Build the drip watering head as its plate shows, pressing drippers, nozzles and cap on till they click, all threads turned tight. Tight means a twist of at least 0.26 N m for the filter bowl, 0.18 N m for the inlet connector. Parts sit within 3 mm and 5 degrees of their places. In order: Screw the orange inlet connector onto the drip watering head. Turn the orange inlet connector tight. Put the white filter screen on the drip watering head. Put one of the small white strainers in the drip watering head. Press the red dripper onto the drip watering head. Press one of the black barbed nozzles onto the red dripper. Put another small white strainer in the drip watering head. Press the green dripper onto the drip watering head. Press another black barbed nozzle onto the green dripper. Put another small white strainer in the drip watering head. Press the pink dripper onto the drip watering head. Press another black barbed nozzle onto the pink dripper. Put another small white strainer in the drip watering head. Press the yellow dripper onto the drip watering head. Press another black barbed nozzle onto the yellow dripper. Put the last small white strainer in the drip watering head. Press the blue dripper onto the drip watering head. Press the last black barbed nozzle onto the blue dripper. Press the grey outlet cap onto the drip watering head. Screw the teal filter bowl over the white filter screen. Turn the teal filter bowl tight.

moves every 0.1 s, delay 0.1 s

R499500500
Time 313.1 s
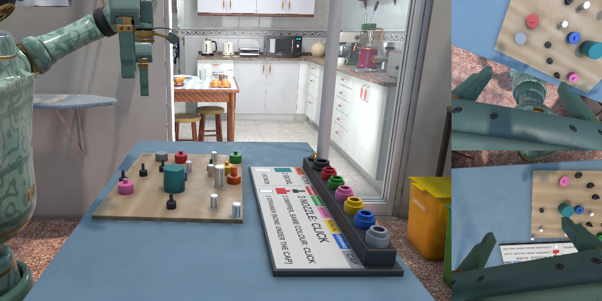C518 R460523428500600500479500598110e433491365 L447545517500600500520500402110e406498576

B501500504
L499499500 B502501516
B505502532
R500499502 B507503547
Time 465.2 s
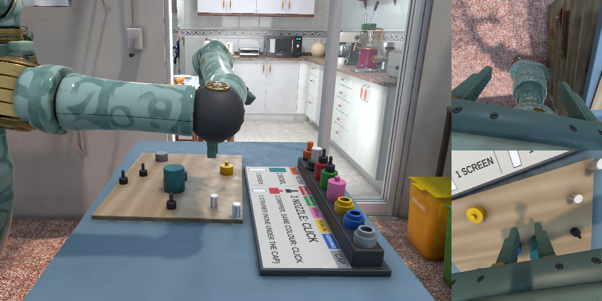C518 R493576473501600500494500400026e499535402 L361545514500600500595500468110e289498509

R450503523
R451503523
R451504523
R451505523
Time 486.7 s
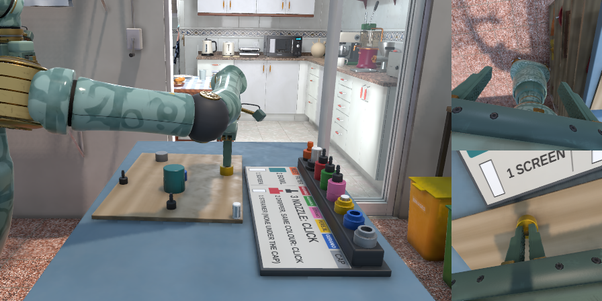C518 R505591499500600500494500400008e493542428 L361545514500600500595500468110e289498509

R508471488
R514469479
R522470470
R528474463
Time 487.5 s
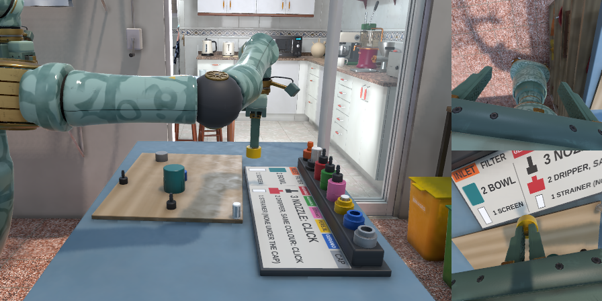C518 R523571476500600500494500400008e499531411 L361545514500600500595500468110e289498509

R533487457
R533488457
R533488457
R533488457
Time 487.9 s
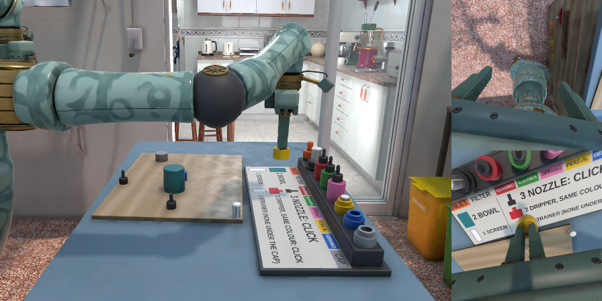C518 R537566458500600500494500400008e500528400 L361545514500600500595500468110e289498509

R532488457500500499500
R533489457
R533494457
R532500458
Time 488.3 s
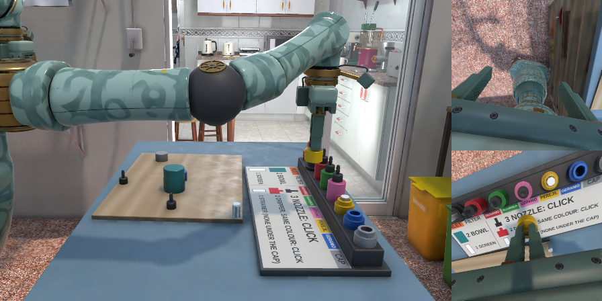C518 R552561440500600500494500400008e499526394 L361545514500600500595500468110e289498509

R527509465
R521517474
R512520485
R505518493
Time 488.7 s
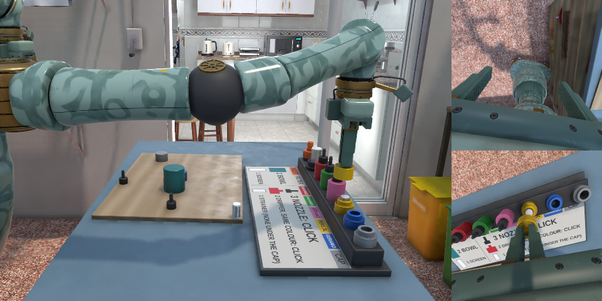C518 R562566426500600500493500400008e499525394 L361545514500600500595500468110e289498509

R502511497
hold
hold
R499499501
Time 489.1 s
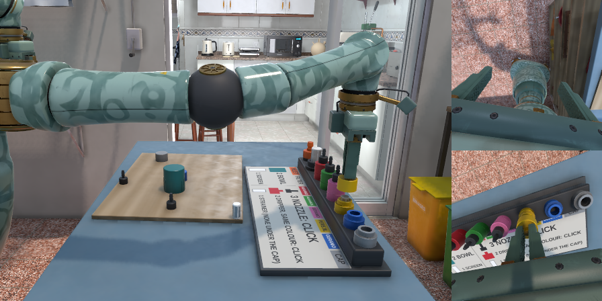C518 R563570425500600500494500400008e499527393 L361545514500600500595500468110e289498509

hold
hold
hold
R499499500
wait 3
R499505500
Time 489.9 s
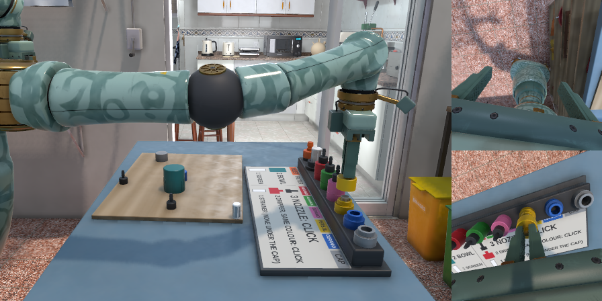C518 R563570425500600500494500400008e499527393 L361545514500600500595500468110e289498509

R499510500
R500512499
R500511499
R500511499
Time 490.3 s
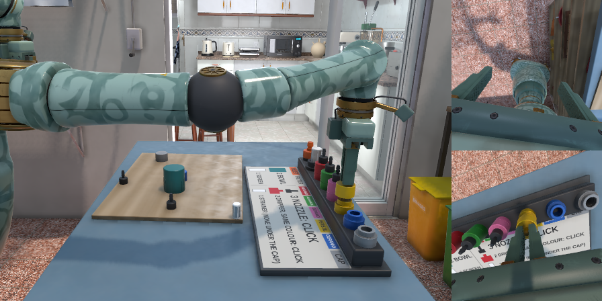C518 R563574425500600500494500400008e499528392 L361545514500600500595500468110e289498509

R500511499
R500512500
R500513500
R500516500
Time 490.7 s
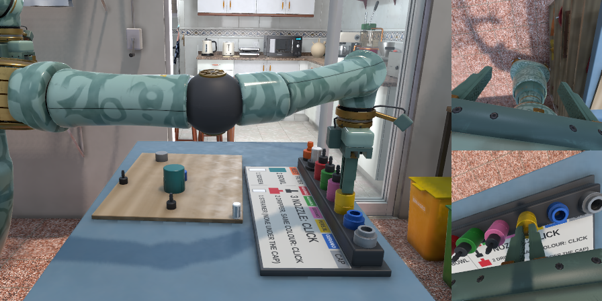C518 R563578425501600500493500400008e499529391 L360545514500600500595500468110e289498509

R500519500
R499520500
R499519500
R499514500
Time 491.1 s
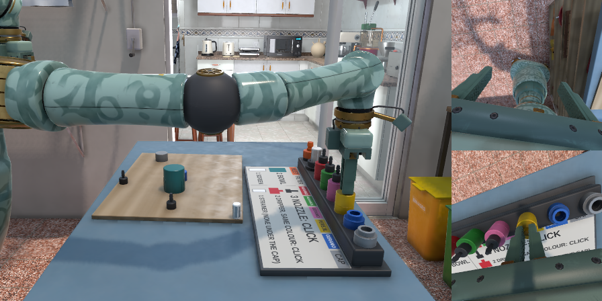C518 R563578425503600501493501400008e499529391 L360545514500600500595500468110e289498509

R499510500
R499509500
R499508500
hold
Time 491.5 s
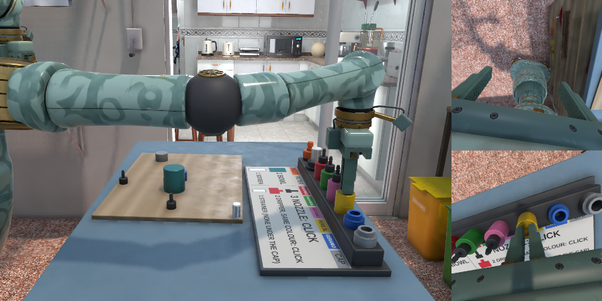C518 R563578425502600500494500400008e499529391 L360545514500600500595500468110e289498509

hold
R499503500
R500499500
R500498500
hold
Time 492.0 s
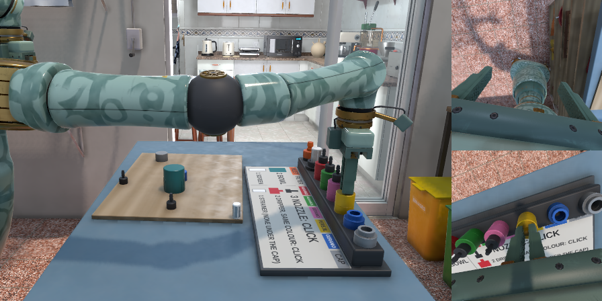C518 R563578425500600499494499400008e499529391 L361545514500600500595500468110e289498509

hold
hold
R500499500500500500500
hold
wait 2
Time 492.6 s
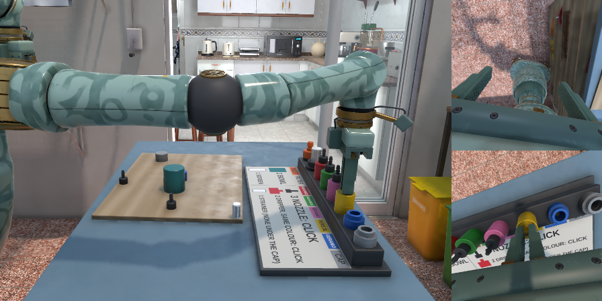C518 R563578425500600499494499400008e499529392 L361545514500600500595500468110e289498509

R500499499500500500513
hold
hold
R499500500
R498497501
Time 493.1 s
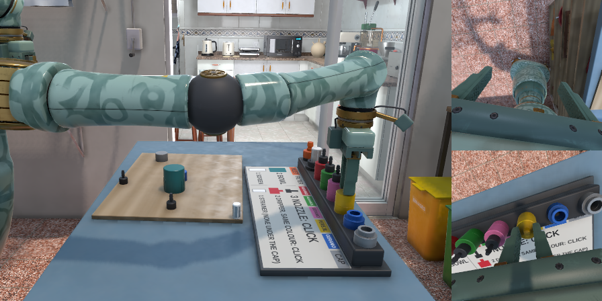C518 R563578425500600499494499400021e499529392 L361545514500600500595500468110e289498509

R494489503501500500500
R486485506
R474487511501499500500
R463493516500499500505
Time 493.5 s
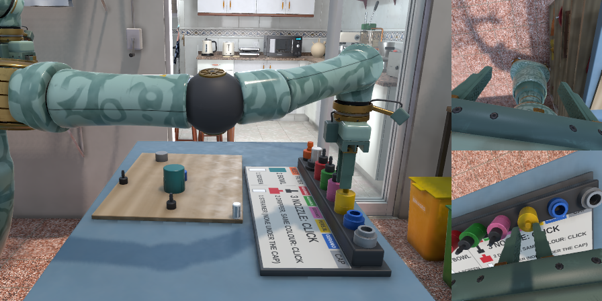C518 R560574427500600500494500400021e499528389 L361545514500600500595500468110e289498509

R455497519
R451500521500499501500
R450502521500499501500
R450503521500499501500
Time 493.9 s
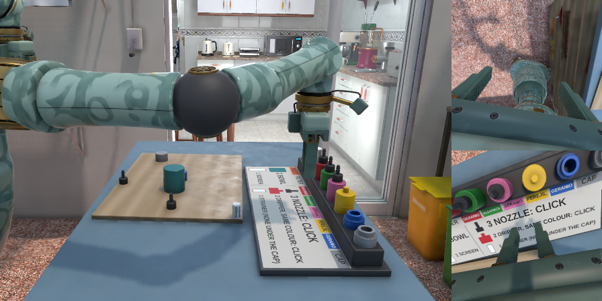C518 R543573434501600500495500400026e496526379 L361545514500600500595500468110e289498509

R450503521
R449503522500499501500
R450503522
R450503522500499501500
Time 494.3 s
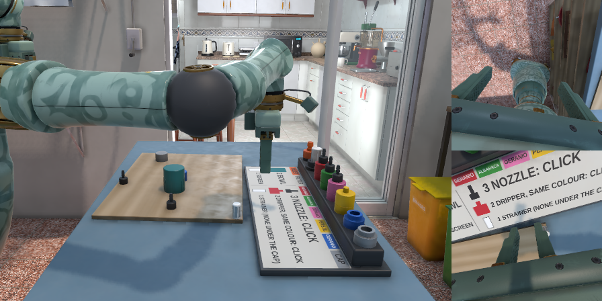C518 R522574443501600500496500400026e495526376 L361545514500600500595500468110e289498509

R450503522
R450502522500499501500
R450502522
R450503522500499501500
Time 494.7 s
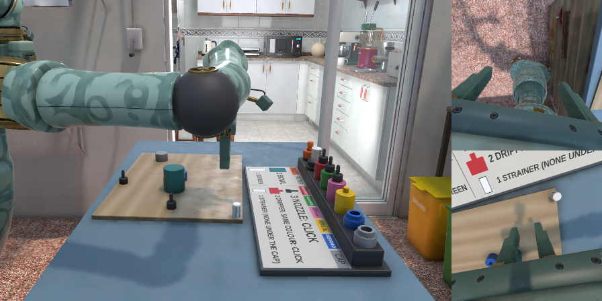C518 R501575452501600500497500400026e497527381 L361545514500600500595500468110e289498509

R450503522
R450503522500499501500e506505532
R450503522
R451502522501499500500
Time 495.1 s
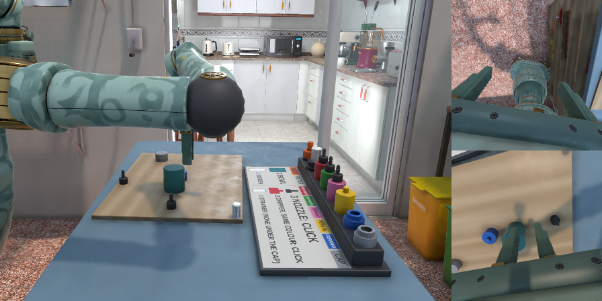C518 R480576462500600500499500400026e499529393 L361545514500600500595500468110e289498509

R451503521
R451503521500499501500
R451505522
R454507521500499501500
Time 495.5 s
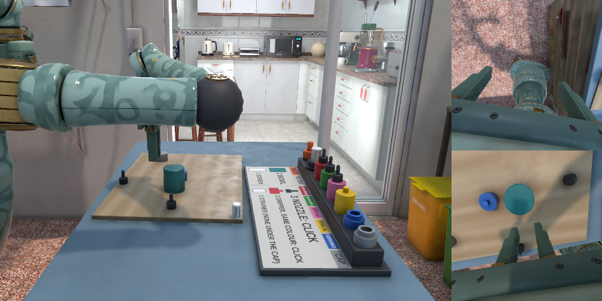C518 R459578471501600500500500400026e499532412 L361545514500600500595500468110e289498509

R460509517
R469511513501499500500
R480513508
R489512504500499501500
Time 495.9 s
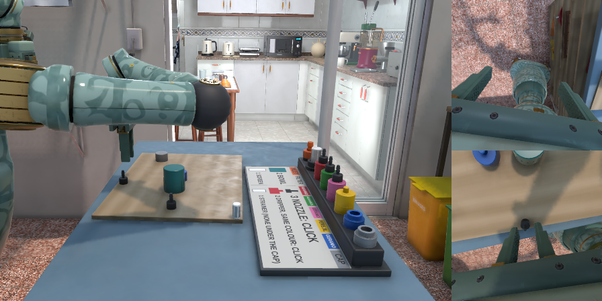C518 R442582478501600500501500400026e494537430 L361545514500600500595500468110e289498509

R495507501
hold
hold
hold
hold
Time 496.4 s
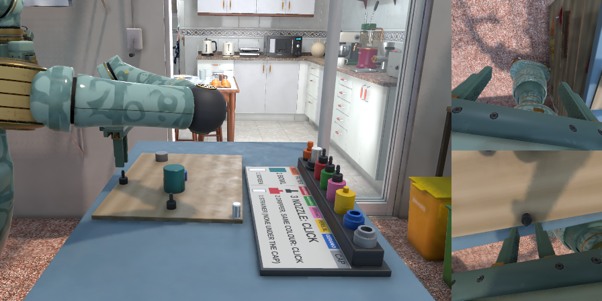C518 R439585479500600500502500400026e492539432 L361545514500600500595500468110e289498509

hold
R501500499
hold
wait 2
R500505499
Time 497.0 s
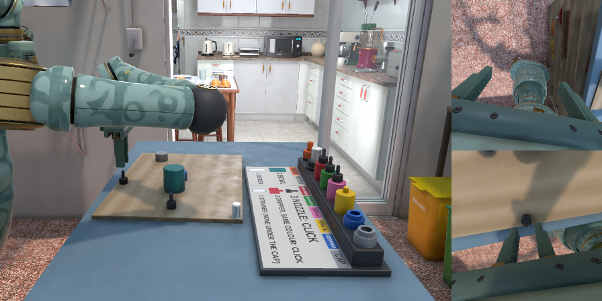C518 R439585479500600500502500400026e493539432 L361545514500600500595500468110e289498509

R500512499
R500515500
R500514500500500500492
R500512499
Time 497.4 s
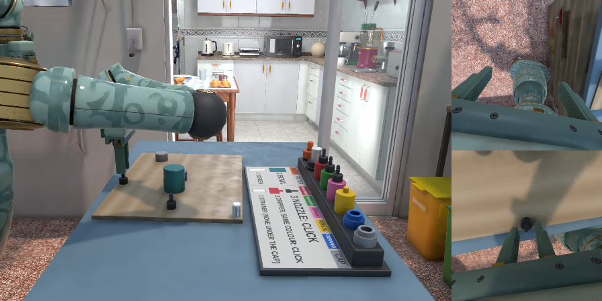C518 R439590479500600500502500400026e493541431 L361545514500600500595500468110e289498509

R500508499
R500504500
hold
hold
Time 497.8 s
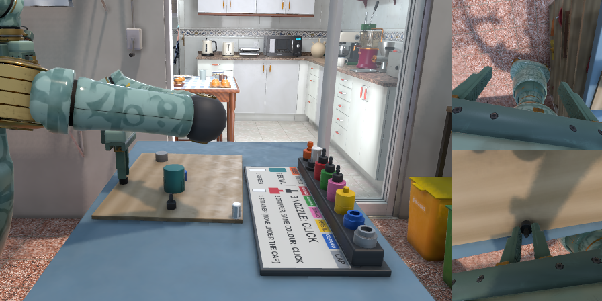C518 R439593479500600500502500400018e492543431 L361545514500600500595500468110e289498509

R500499499501500500482
hold
hold
hold
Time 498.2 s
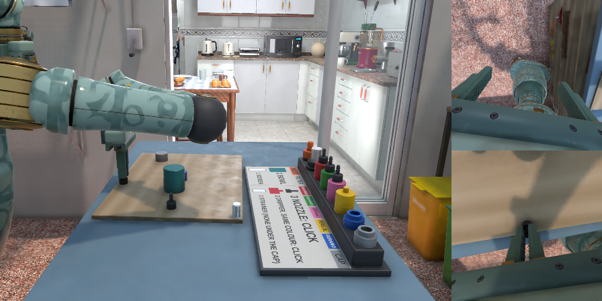C518 R439593479500600500502500400007e493543430 L361545514500600500595500468110e289498509

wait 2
R500489499
R503478498
R510469495
R519466491
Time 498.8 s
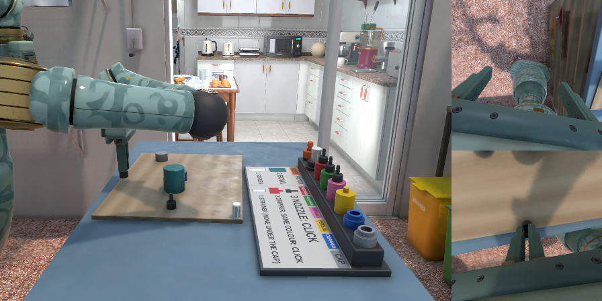C518 R440587479500600501502501400007e493541430 L361545514500600500595500468110e289498509

R532468486
R542473481
R548481478
R549488477499500499500
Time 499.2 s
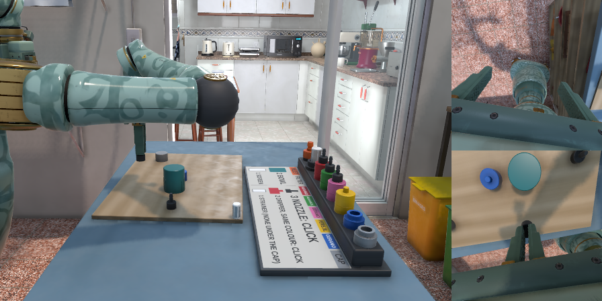C518 R455575472499600501502501400007e498533418 L361545514500600500595500468110e289498509

R550491477
R551493477
R552494477
R552494477
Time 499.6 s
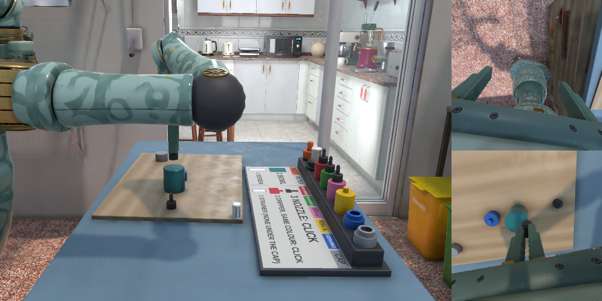C518 R476571463499600500502500400007e500529398 L361545514500600500595500468110e289498509

R551493477
R551493477500500499500
R551494477
R552494477
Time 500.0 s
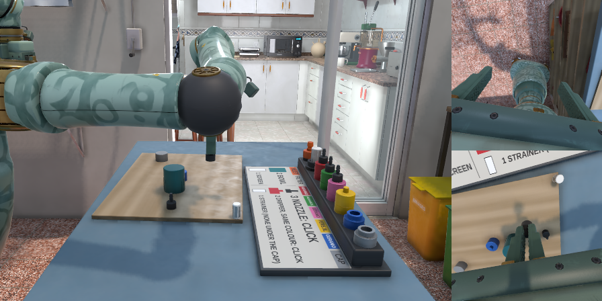C518 R498568453499600500502500400007e498527384 L361545514500600500595500468110e289498509

R552494478
R551494478
R551494477500500499500
R552494477
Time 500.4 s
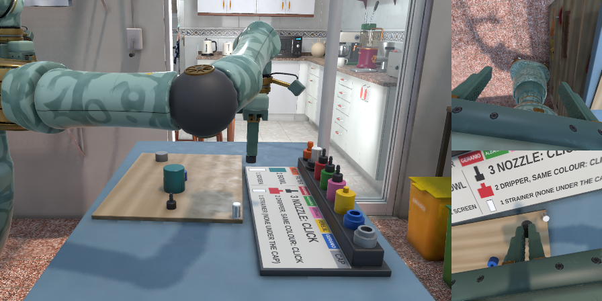C518 R520566444499600500502500400007e496526378 L361545514500600500595500468110e289498509

R552494477
R552495478
R552496478
R551497478
